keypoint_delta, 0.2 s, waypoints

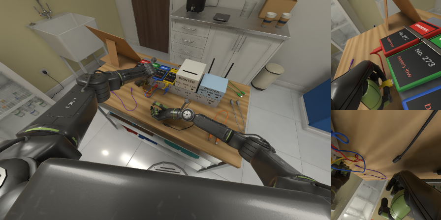R -85 513 367, -87 -35 34, -35 93 5, 10, tips 17 29 106, 18 64 108, 6 43 74, -10 40 66, -21 39 60. L -152 576 598, 15 96 22, 93 -6 -37, 3, tips 17 -33 106, 19 -58 108, 7 -45 63, -10 -43 56, -22 -42 51. Base. Head 7 57. Camera 603, 0 84 54, 100 0 0

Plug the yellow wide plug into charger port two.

R500500500502496500499504500t500500500i500500500m500500500r500500500l500500500 L501500502496499503504499499t503479488i504520487m500500500r500500500l500500500 B500500500
